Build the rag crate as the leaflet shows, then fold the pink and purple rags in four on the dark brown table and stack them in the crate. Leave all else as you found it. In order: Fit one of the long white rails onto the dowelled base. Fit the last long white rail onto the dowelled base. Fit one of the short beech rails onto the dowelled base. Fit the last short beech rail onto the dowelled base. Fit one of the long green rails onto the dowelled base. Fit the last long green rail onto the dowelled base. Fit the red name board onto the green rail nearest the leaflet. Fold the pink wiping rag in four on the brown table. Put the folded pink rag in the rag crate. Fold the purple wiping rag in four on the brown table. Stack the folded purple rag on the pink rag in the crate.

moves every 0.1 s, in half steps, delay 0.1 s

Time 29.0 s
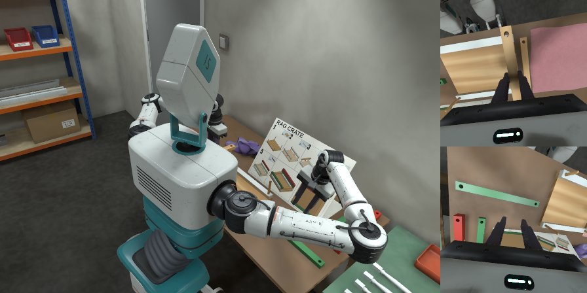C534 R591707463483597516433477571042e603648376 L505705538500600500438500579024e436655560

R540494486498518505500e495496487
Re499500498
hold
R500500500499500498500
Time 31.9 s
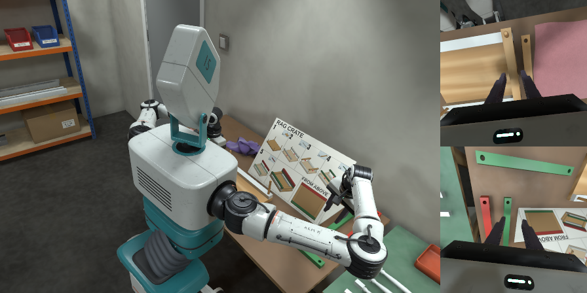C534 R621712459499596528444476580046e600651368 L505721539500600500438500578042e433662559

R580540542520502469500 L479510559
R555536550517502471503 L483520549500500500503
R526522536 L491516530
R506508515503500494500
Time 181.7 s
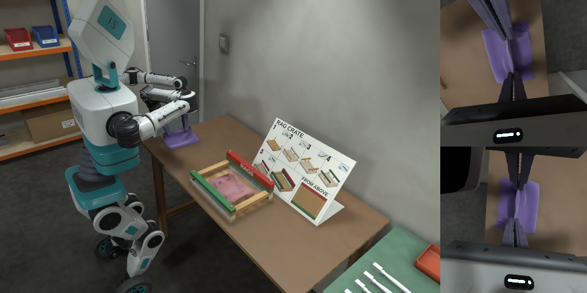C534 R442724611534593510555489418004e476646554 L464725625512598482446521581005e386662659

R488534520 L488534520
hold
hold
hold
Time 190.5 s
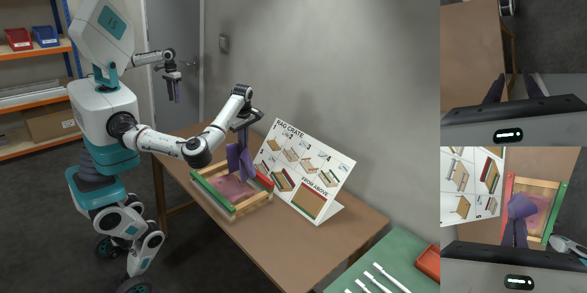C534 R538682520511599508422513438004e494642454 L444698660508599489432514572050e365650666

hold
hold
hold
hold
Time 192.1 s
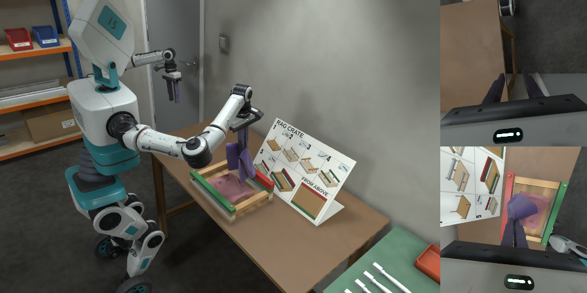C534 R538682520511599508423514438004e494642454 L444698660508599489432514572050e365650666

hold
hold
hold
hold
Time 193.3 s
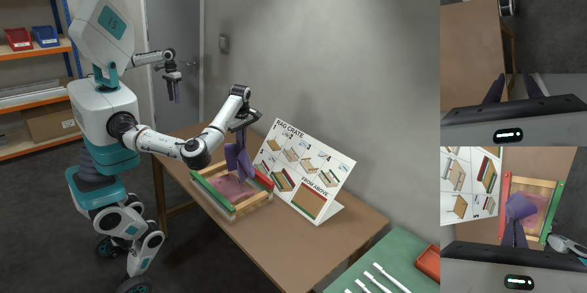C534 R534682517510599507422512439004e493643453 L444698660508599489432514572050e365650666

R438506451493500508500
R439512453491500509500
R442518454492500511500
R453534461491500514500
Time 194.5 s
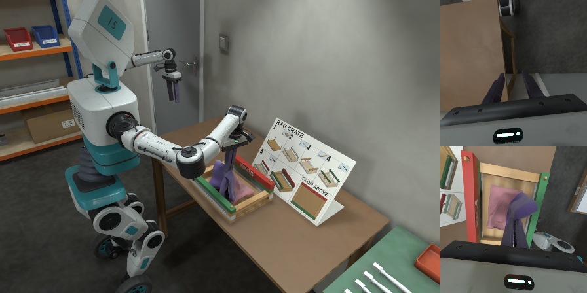C534 R523704509493600495422491438004e490647447 L444698660508599489432514572050e365650666

R534542527498500501500
R535542529498500501500
R535542529
R535540529500500500500
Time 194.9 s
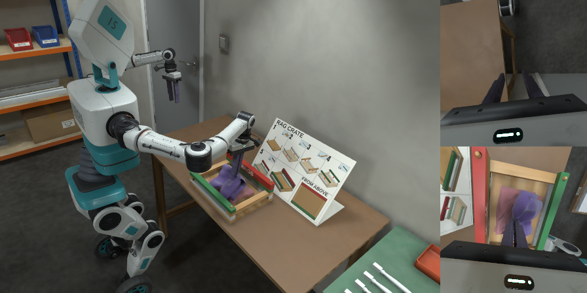C534 R530712514491599493422488439004e495648456 L444697660508599489432514572050e365650666

R534538525498500501500
R522524516
hold
hold
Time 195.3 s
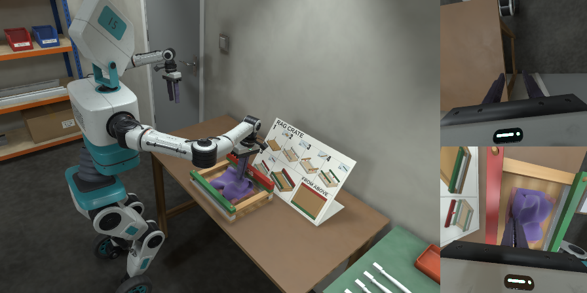C534 R537720519490599492422487439004e499650464 L444698660508599489432514572050e365650666

hold
R501510502
R501518502500500500515
R500514500
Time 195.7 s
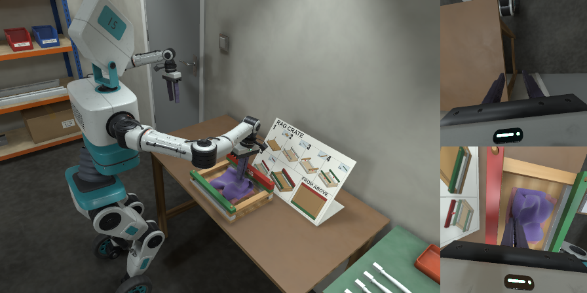C534 R537721519490599492422488439004e499650464 L444698660508599489432514572050e365650666

hold
hold
hold
hold
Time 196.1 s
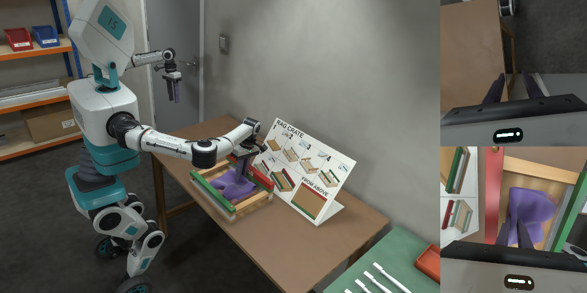C534 R537723519490599492422487439019e499651464 L444698660508599489432514572050e365650666

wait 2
R500494500502500499503
R499466498503500496500
R495434496504500495507
R485416485505500493500
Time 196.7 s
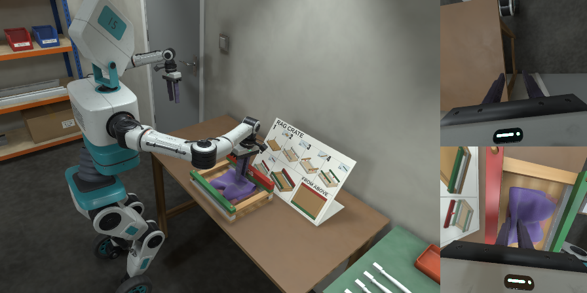C534 R537721519491599493422488439019e499650463 L444698660508599489432514572050e365650666

R475416474507500492504
R466434461507500492500
R462456457505500493500
R474480471504500495500
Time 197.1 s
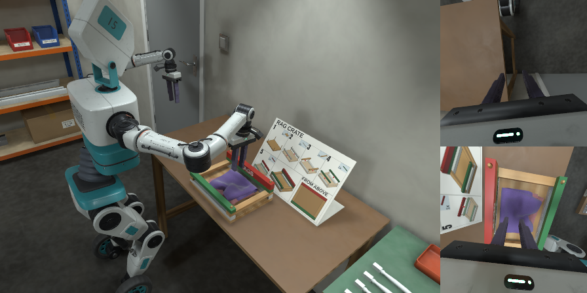C534 R533704515497600498422496438030e493647452 L444698660508599489432514572050e365650666

hold
R500500500
hold
R500500500498498501505
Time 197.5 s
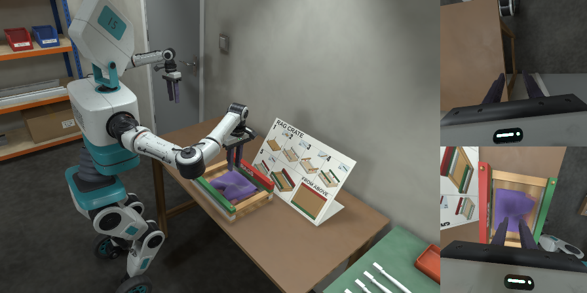C534 R528700510500600501421501438030e490647447 L444698660508599489432514572050e365650666

R494502497500484500500
R485504492500470500509
R481504490500464500500
R481506490500462500504
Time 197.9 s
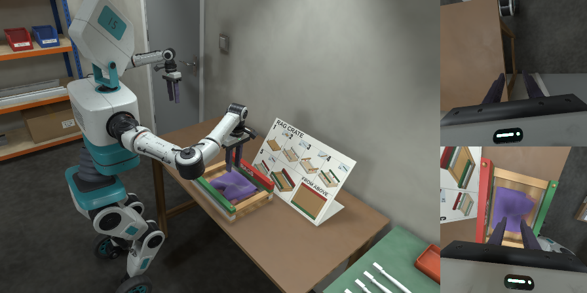C534 R527700509500600500429500429039e489648446 L444698660508599489432514572050e365650666

R484508490500462500500
R485508492498464501505
R485508492499464503500
R487510493501462502504
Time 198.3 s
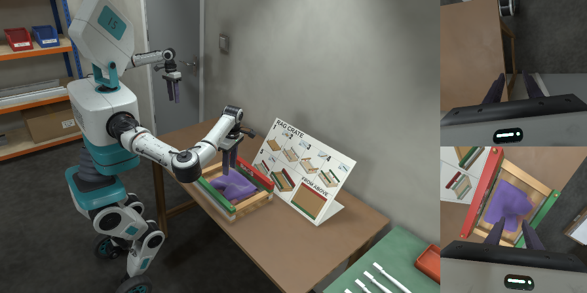C534 R523702507500600500452500412048e487649443 L444698660508599489432514572050e365650666

R487510493500462500500
R487512493500464500504
R490512494500464500500
R491514496500464500505
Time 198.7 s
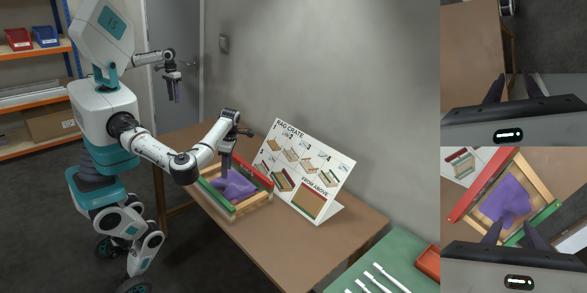C534 R520704506500600500478500402056e485650441 L444698660508599489432514572050e365650666

R493514495500464500500
R493516495500462500504
R493516495500462500500
R494518497500464500505
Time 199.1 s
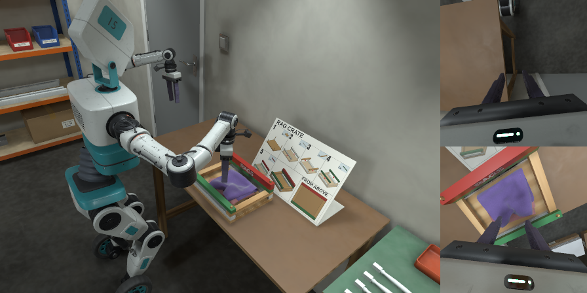C534 R518707505500600500507500400065e483650439 L444698660508599489432514572050e365650666

R495520498500464500500
R495520498500464500504
R496520497500464500500
R498522496500464500503
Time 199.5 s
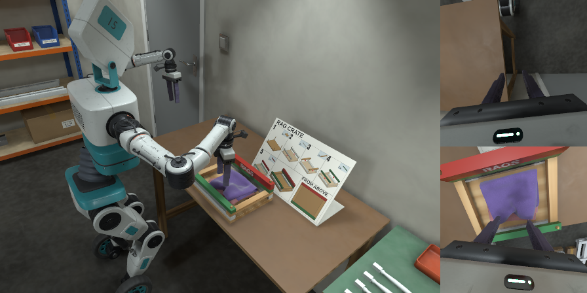C534 R517711504500600500531500405074e482651438 L444698660508599489432514572050e365650666

R499526498500466500500
R498532501500472500500
R498540501500484500500
R500544500500496500500
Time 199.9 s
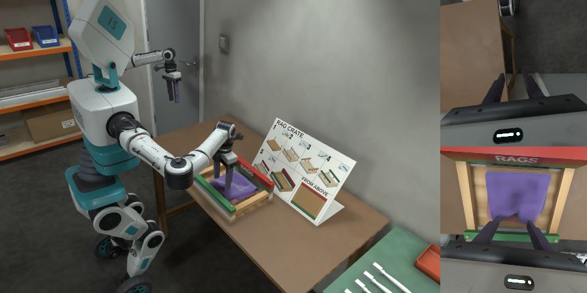C534 R517716504500600500554500416077e482652437 L444698660508599489432514572050e365650666

R500548500
R502546499500500500511
R502528499
R504508498500502500521
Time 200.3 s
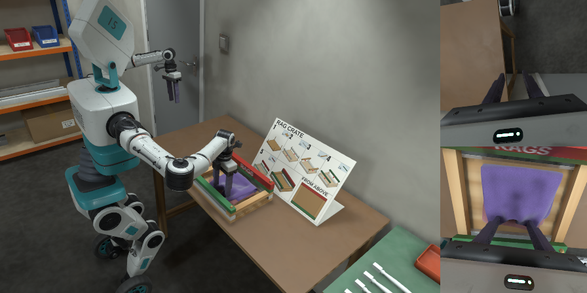C534 R517726504500600500558500419077e482653438 L444698660508599489432514572050e365650666

R504500498
R504500498500500500528
R504500498
R505500497500500500511
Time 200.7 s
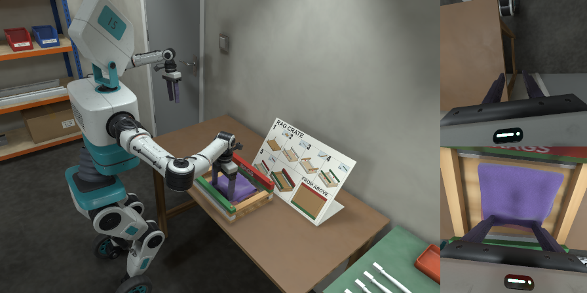C534 R517728503499600500558500418108e482653438 L444698660508599489432514572050e365650666

hold
R504502498
hold
hold
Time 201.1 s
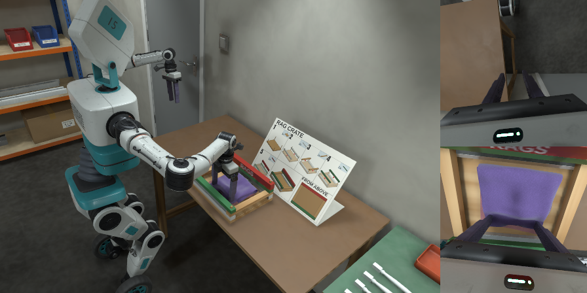C534 R518728503499600500558500418119e482653438 L444698660508599489432514572050e365650666

hold
R500500500500500500508
hold
hold
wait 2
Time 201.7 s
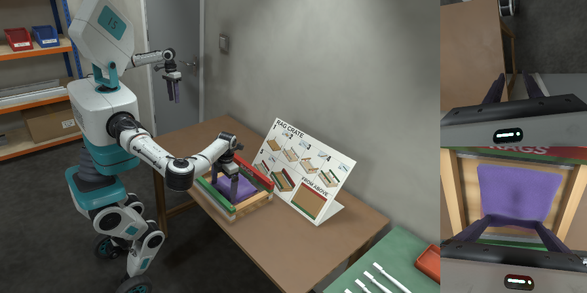C534 R518728503499600500558500418127e482653438 L444698660508599489432514572050e365650666

hold
R500486500
R500456500
R498430501
R495418498
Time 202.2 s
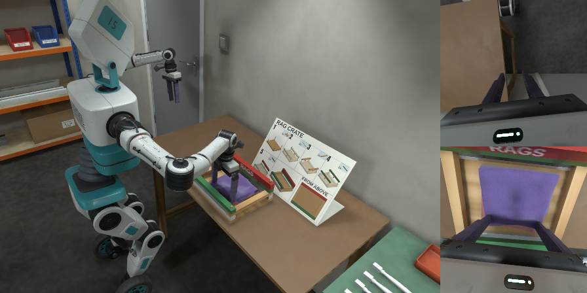C534 R518726503499600500558500418127e482652438 L444698660508599489432514572050e365650666

R490416494500500500500
R484416490
R474420484
R462428475
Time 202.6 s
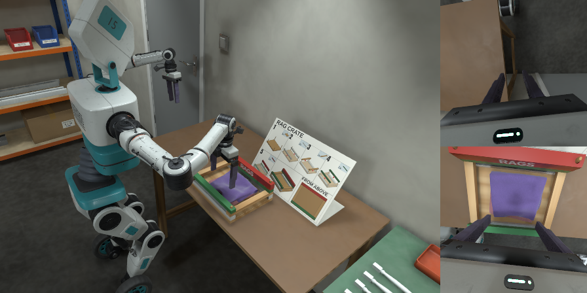C534 R517708502500600500558500418127e481651437 L444698660508599489432514572050e365650666

R453442470
R449458468
R462474475
R482490487
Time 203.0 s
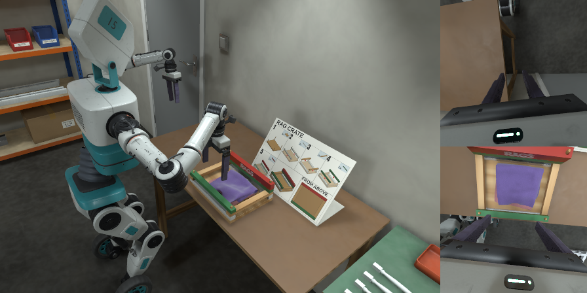C534 R507692496500600500558500418127e476650432 L444698660508599489432514572050e365650666

hold
hold
hold
hold
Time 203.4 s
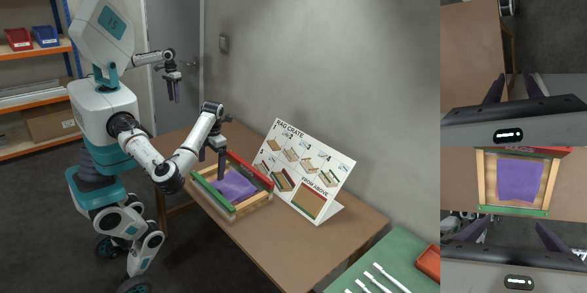C534 R504691494500600500558500418127e474651431 L444698660508599489432514572050e365650666

hold
hold
hold
hold
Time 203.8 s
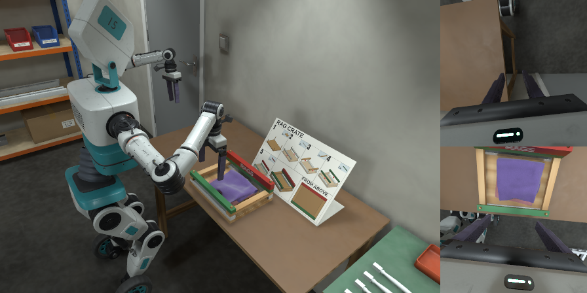C534 R504691494500600500558500418127e474651431 L444698660508599489432514572050e365650666

hold
hold
hold
hold
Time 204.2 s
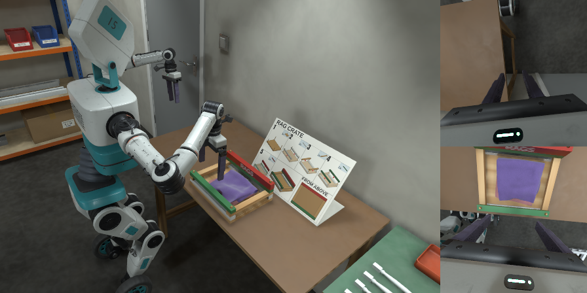C534 R504691494500600500558500418127e474651431 L444698660508599489432514572050e365650666

done
